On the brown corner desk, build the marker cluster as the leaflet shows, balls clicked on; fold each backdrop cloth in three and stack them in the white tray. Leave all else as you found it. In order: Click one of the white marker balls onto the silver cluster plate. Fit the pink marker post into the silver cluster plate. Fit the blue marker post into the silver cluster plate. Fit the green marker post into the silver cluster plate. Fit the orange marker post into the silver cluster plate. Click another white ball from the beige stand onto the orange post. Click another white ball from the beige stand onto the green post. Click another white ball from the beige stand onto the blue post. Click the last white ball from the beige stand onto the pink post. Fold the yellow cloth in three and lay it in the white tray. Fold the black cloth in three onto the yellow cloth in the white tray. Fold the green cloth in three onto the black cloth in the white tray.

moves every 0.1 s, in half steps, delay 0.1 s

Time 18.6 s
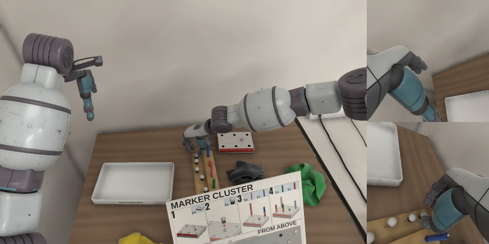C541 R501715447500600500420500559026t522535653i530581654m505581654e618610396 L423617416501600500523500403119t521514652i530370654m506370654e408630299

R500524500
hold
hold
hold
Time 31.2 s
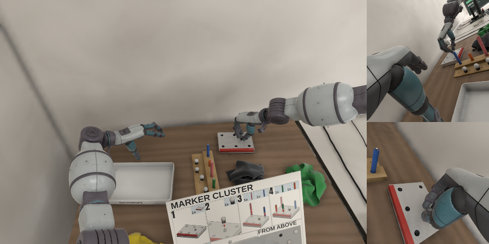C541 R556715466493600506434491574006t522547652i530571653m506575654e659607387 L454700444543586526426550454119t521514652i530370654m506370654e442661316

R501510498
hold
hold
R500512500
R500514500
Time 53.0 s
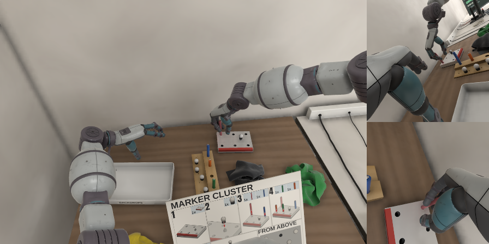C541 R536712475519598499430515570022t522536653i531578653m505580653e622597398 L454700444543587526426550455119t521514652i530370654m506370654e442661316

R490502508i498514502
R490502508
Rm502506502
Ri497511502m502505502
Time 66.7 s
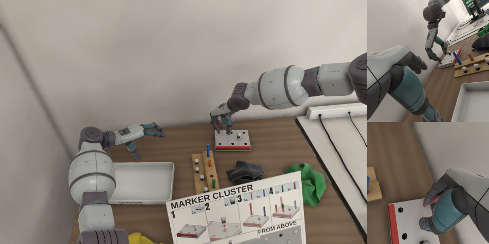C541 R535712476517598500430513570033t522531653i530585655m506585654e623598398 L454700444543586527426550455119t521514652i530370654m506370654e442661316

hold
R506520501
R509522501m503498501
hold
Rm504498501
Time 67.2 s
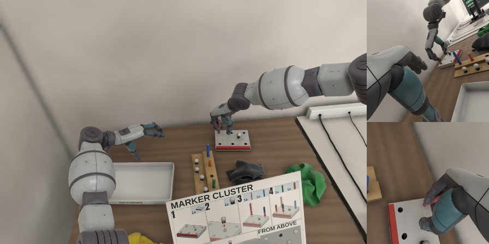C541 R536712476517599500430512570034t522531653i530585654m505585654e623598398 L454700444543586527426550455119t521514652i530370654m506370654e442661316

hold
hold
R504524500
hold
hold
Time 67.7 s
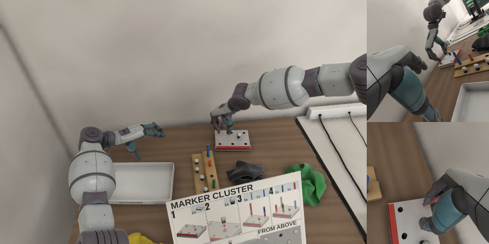C541 R536712476517599500429512570034t522531653i530585654m506585655e623598398 L454700444543586527426550455119t521514652i530370654m506370654e442661316

R507526500m504498500
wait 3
R506528501
hold
hold
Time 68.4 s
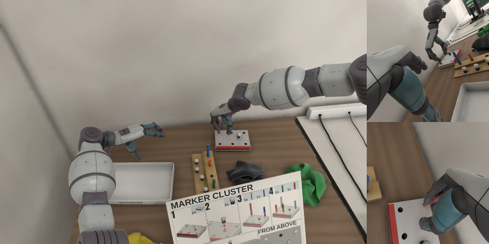C541 R536712476517599500429512570034t522531653i530585654m506585655e623599398 L454700444543586527426550455119t521514652i530370654m506370654e442661316

Rm504497499
hold
R504510500i494506501
Ri494505501m503496499
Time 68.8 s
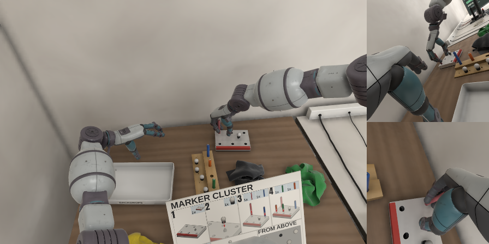C541 R536714475518598499429514570036t522531653i530588655m506586655e622600398 L454699444543586527426550455119t521514652i530370654m506370654e442661316

R505514503i494504501
hold
Ri494504500m503496498
Ri494504500
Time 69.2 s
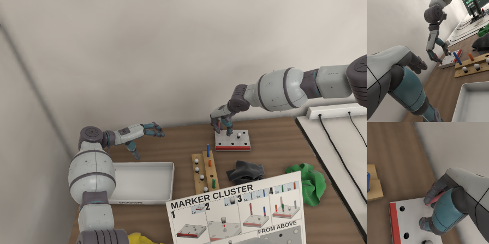C541 R536714475518598499429513570035t522531653i530587655m506586655e622600397 L454699444543586527426550455119t521514652i530370654m506370654e442661316

hold
Ri494503500
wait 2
R506512501498500499500
R508512502497500501500i494502499
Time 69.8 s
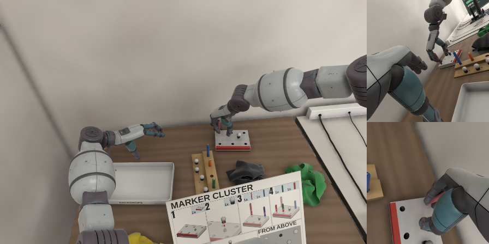C541 R536714475517598499429513570034t522531653i530586655m506585654e622600397 L454700444543586527426550455119t521514652i530370654m506370654e442661316

R507510504496502502500m503497500e498504499
R505510503496502502500e498504499
R503508502495500504500e503506499
R504506500495500504500i494501500e505510499
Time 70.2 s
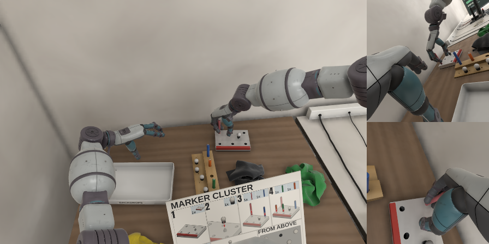C541 R536715476514599497429512569034t522531653i530587654m506585654e623600397 L454699444543586527426550455119t521514652i530370654m506370654e442661316

Re504508498
R500506500497502501500
R500506500i495500500
Rm503498500
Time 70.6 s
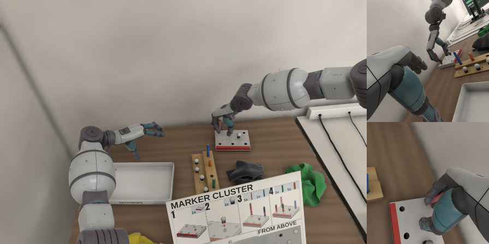C541 R536714476511599495429512569034t522531653i530586655m506585654e625602397 L454699444543586527426550455119t521514652i530370654m506370654e442661316

hold
Ri495500500
R501508498
R501510498
R501512498m503499500 L500502500
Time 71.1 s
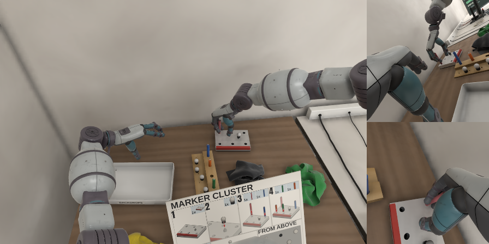C541 R536714476511599495429512569034t522531653i529586655m506584655e625602397 L454700444543586527426550455119t521514652i530370654m506370654e442661316

Ri496500499
Rm503500500
hold
hold
R501512498m503501500
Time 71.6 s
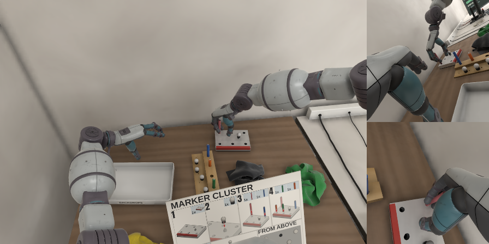C541 R536715476511599495429511569033t522531653i530586654m506584654e625602397 L454700444543586526426550454119t521514652i530370654m506370654e442661316

R501514498
hold
Ri496500500
Rm503502501
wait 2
R503516499i496499500m504502501
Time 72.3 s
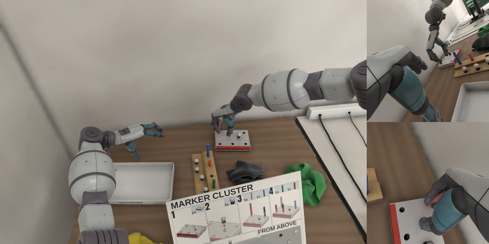C541 R536715476511599496429511569033t522531653i530585654m506584654e625602397 L454700444543586527426550454119t521514652i530370654m506370654e442661316

R503518499
R502520497m504503502
hold
hold
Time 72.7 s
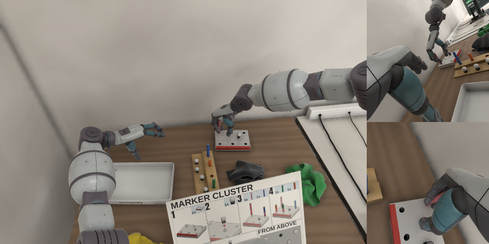C541 R536715476510599496429510569033t522531653i530585654m506584654e625603397 L454700444543586527426550455119t521514652i530370654m506370654e442661316

Ri497500500m504504502
hold
Ri497501500m504505502
R502522497
R502524497i496501500
Rm503505502
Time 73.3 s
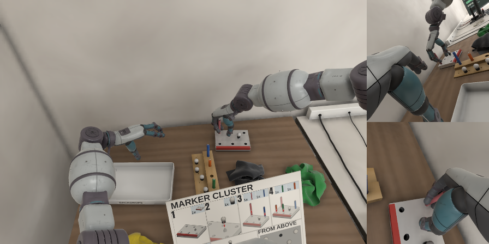C541 R536715476510599496429510570033t522531653i530585654m506584654e625603397 L454700444543586527426550455119t521514652i530370654m506370654e442661316

hold
Rm503506502
R502522497
R502518497
R502512497m503506502
R501508498i496501500
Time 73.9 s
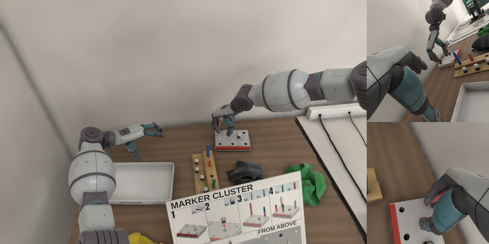C541 R536715476510599496429510570034t522531653i530585655m506585654e625603397 L454700444543586526426550454119t521514652i530370654m506370654e442661316

R501502498
R501498498i496500500m503505502
R499496497
R498496499i496498500m503503501
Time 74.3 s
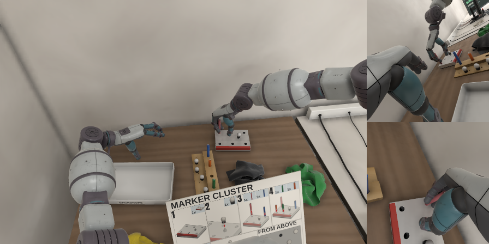C541 R536714476511599495429512569036t522531653i530587655m506587655e625602397 L454700444543586526426550454119t521514652i530370654m506370654e442661316

hold
Ri496497499m503501500
Ri496497499m503500500
Rm503499500
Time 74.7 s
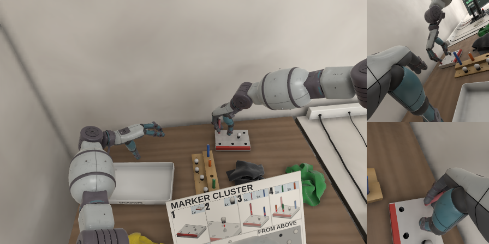C541 R536713476512599495429512569036t522531653i530586655m506589655e625602397 L454699444543586527426550455119t521514652i530370654m506370654e442661316

hold
R499506497i496498499m503498500
Rm503498500
Rm502497499
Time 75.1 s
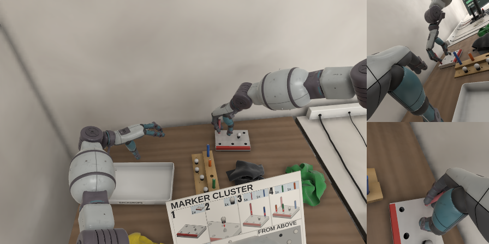C541 R536714476512599495429512569035t522531653i530585655m506588655e625602397 L454699444543586527426550455119t521514652i530370654m506370654e442661316

hold
hold
Rm503497499
hold
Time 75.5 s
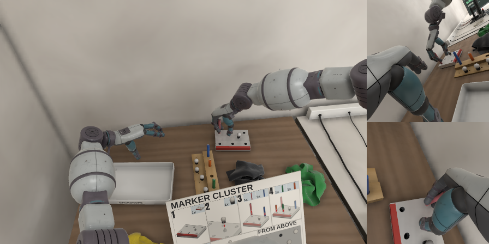C541 R536714476512599495429512569034t522531653i529584655m505587655e625602397 L454700444543586527426550454119t521514652i530370654m506370654e442661316

Lt513492503i501494498m500498500
Ri497500499m503497500 Lt553461499i502482492m500487498
Lt573424480i505464478m500469493
Lt555398454i506460470m500452479
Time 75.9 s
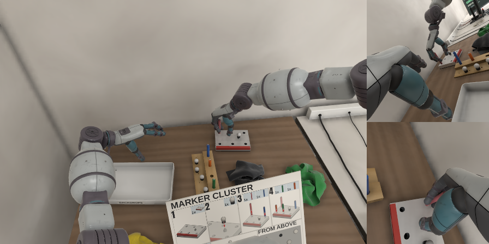C541 R536714476512599495429512569034t522531653i529584654m505586655e625602397 L454700444543586526426550454117t542502655i531364651m506366654e442661316

Rm503496499 Lt500397442i505471474m501458475
Ri497501500 Lt475432459i503487486
Lt482473483i501496496m500491491
Lt492494498i501499499m500504503
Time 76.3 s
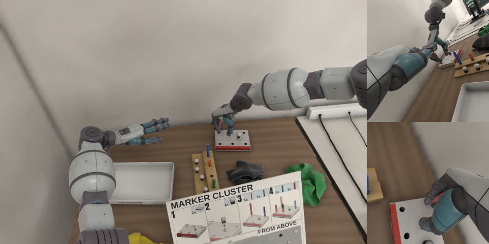C541 R536714476512599495429512569034t522531653i529584654m505586655e625602397 L454700444543586526427550454038t580378595i537326624m506313629e442661316

Lt493505509i502509509m500551528
Rm503496499 Lt486515518i503520517m501614512
Ri498502500 Lt476523519i503532522m501625454
Ri498502501m504495499 Lt472520512i502520513m501579430
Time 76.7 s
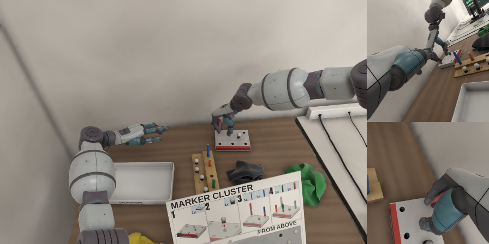C541 R536714476512599495429512569034t522531653i529584654m505586655e625602397 L454700444543587526426550454000t567386609i540340637m507403652e442661316

Lt483511504i501514507
Rm503495499 Lt493506501i499509504
Lt499504501m500500492
Lm500499494
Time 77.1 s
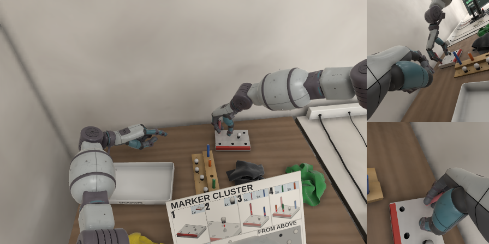C541 R536714476512599495429512569033t522531653i530584655m506585655e625602397 L454700444543586526426550454000t546401616i541360648m508451587e442661316

Ri497503500
Lt499501500m500499498
hold
R500502500
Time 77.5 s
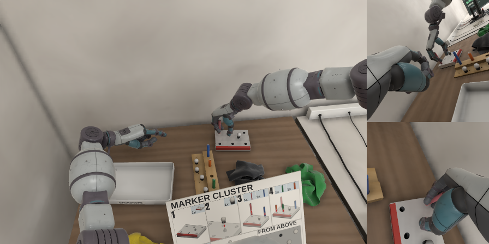C541 R536714476512599495429512569034t522531653i530585655m506585655e625602397 L454700444543586526426550454000t544404617i540364649m508450580e442661316

R500504500i496503500
R500508500m502496498
hold
R501506498
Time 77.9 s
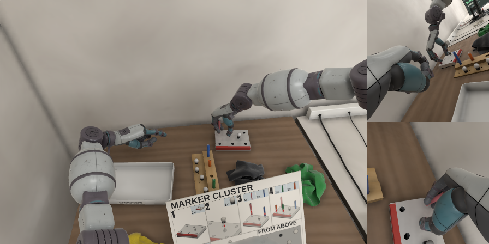C541 R536714476512599495429512569033t522531653i530584654m506585654e625602397 L454700444543586527426550454000t544404617i540364649m508450580e442661316

Rm502497499
hold
Ri500501500m500500501
Rt518506501i501514501m500506503
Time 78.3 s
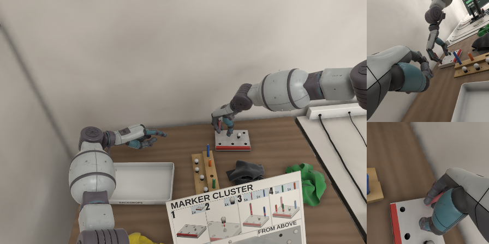C541 R536715476511599495429512569033t522531653i530584654m506585654e625602397 L454700444543586526426550454000t544404617i540364649m508450580e442661316

Rt549530491i503546496m500534506
Rt561554472i505570484m500572495
Rt543571452i506574468m500588474
Rt502571446i504545471m502559473
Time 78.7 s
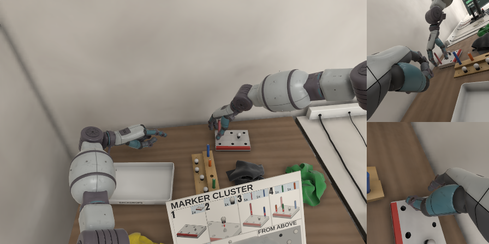C541 R536715475512599495429512569052t581570637i534643646m505641657e625603397 L454700444543587526426550454000t544404617i540364649m508450580e442661316

Ri502521482
Rt487517488i500504496m501510491
Rt496500503i501495505m500495504
Rt496490513i502482516m500438525
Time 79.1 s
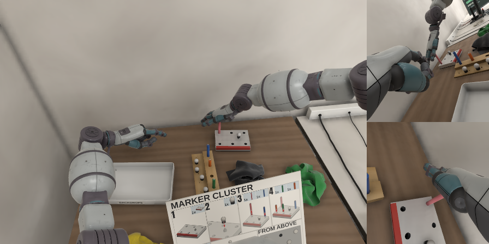C541 R536715475512599495429512569032t576626592i537675622m506683633e625603397 L454700444543586526426550454000t544404617i540364649m508450580e442661316

Rt487482519i503476519m501380499
Rt475476519i502473518m501385447
Rt475481511m500435430
Rt482492503i500488506
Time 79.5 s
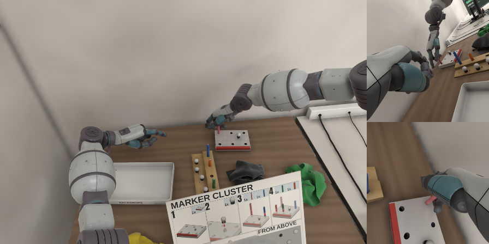C541 R536715476512599495429512569000t556604615i540645645m507554612e625603397 L454700444543586526426550454000t544404617i540364649m508450580e442661316

Rt493496501i500493503
Rt499496501m501500492
Rt500496501m501501494
R501500503
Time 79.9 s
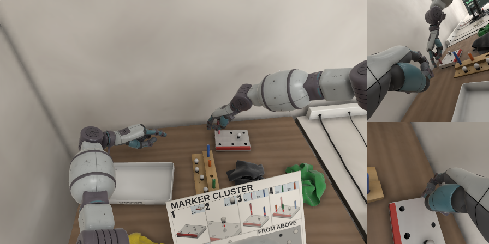C541 R536715475512599495429512569000t545597617i540636650m508549583e625603397 L454700444543586526426550454000t544404617i540364649m508450580e442661316

R504500505t499499500
R506498506
R506496506
R504486505e503486502
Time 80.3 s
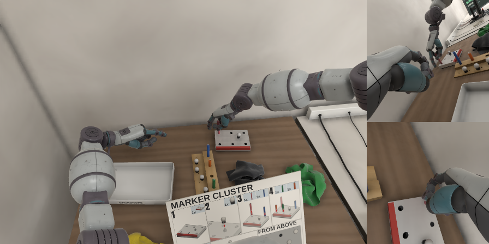C541 R537715476512599495429512569000t545596617i540636650m508550581e625603397 L454700444543586526426550454000t544404617i540364649m508450580e442661316

R502476501e507476504
R500460500e512470503
R501452498e515468502
R500442500e515464502
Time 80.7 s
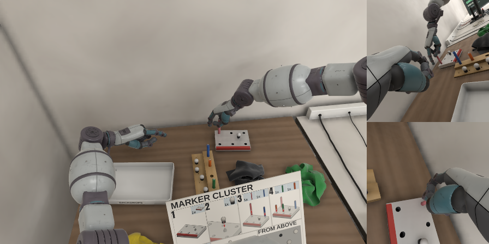C541 R537709477512599495429512569000t545596617i540636650m508550581e626599397 L454700444543587526426550454000t544404617i540364649m508450580e442661316

R501446498e515466502
R500446500e513468501
R498446499e514468499
R492452493e513470498
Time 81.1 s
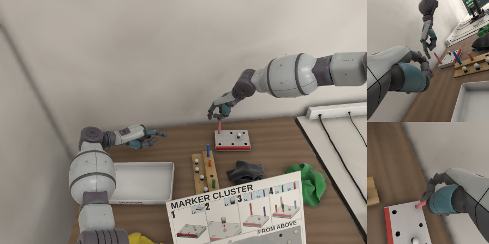C541 R537697477512599495429512569000t545596617i540636650m508550581e630592397 L454700444543586526426550454000t544404617i540364650m508450580e442661316

R486466480501498503500e512476500
R479478469502498504500e510478499
R472484460501498505500e508480498
R468492456501498505500e505486499
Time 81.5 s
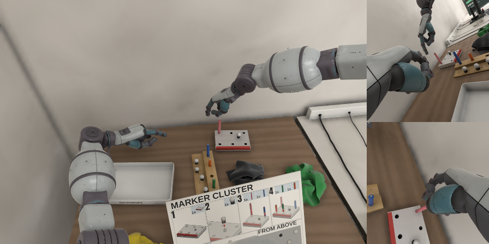C541 R535691473510599496428510569000t544596617i540636650m508550581e632586397 L454700444543586526426550454000t544404617i540364650m508450580e442661316

R468494456501498505500e506488501
R468492456501498505500e504488500
R468492456501498505500e504490500
R468490456501498505500e503492499
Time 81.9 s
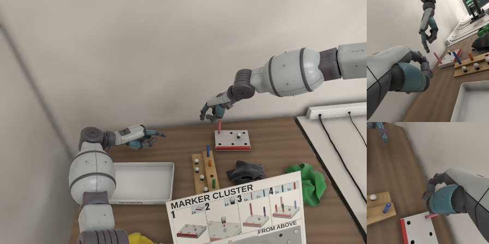C541 R527689463506600498427506568000t545596617i540636650m508550581e634583397 L454700444543587526427550454000t544404617i540364650m508450580e442661316

R469496454501498505500e503498499
R468492456501498505500e503498499
R469490458501498505500e503498499
R475496464501498505500e503502499
